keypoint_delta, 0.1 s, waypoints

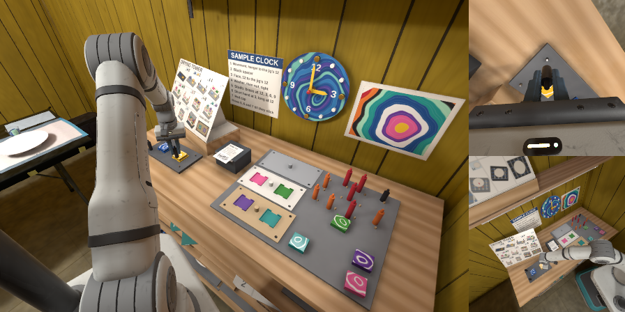R -267 556 737, 0 100 0, -98 0 -19, 16. Camera 660, -2 63 78, 100 4 0

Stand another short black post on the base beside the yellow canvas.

R500510500483501498514500504
